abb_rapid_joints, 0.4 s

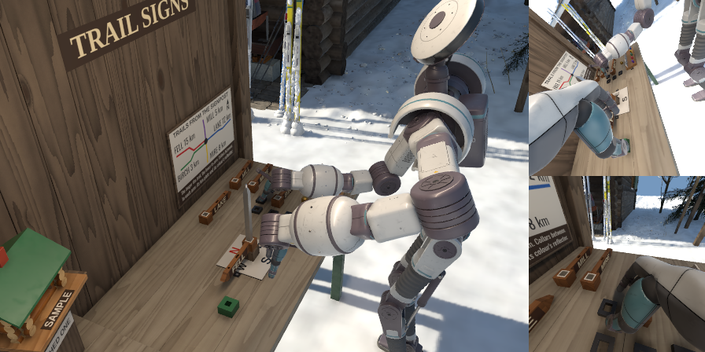R joints 30 -1 -34 84 -37 -99 128, 695 -50 50, 50 0 -87, -2 -100 -1, 37, tips 21 18 153, 21 97 155, 8 54 93. L joints 60 111 -76 115 135 -44 -94, 368 570 291, 16 7 -98, -35 94 1, 62, tips 22 -16 153, 29 -98 154, 6 -99 155. Torso joints 551. Base. Camera -111 1559 1347, 37 -74 -56, -90 -43 -3
T_ROB_R: MoveAbsJ [30.2,-1.2,-34.4,84.4,-36.5,-99.1,127.9], vmax, fine, tool0;
T_ROB_R: g_MoveTo 36.9;
T_ROB_R: Set_thumb [21.4,18.4,153.1];
T_ROB_R: Set_index [21.2,97.0,154.9];
T_ROB_R: Set_middle [8.4,54.3,93.0];
T_ROB_L: MoveAbsJ [60.1,110.7,-76.2,115.0,134.8,-44.4,-94.0], vmax, fine, tool0;
T_ROB_L: g_MoveTo 62.0;
T_ROB_L: Set_thumb [21.6,-16.3,153.0];
T_ROB_L: Set_index [29.4,-98.4,154.3];
T_ROB_L: Set_middle [5.8,-99.0,154.6];
Set_torso [551.2];
Set_base [0.0,0.0,0.0];

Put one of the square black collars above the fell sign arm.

T_ROB_R: MoveAbsJ [30.1,-1.1,-34.4,84.6,-36.6,-99.2,127.8], vmax, fine, tool0;
T_ROB_R: Set_thumb [20.8,18.9,153.1];
T_ROB_R: Set_index [21.0,96.9,154.9];
T_ROB_R: Set_middle [8.4,54.3,93.2];
T_ROB_L: MoveAbsJ [54.7,107.0,-71.1,113.1,128.8,-34.7,-72.8], vmax, fine, tool0;
T_ROB_L: g_MoveTo 62.4;
T_ROB_L: Set_thumb [21.5,-16.6,153.0];
T_ROB_L: Set_index [29.3,-98.4,154.3];
T_ROB_L: Set_middle [5.8,-98.5,154.6];
Set_base [0.0,0.1,0.0];
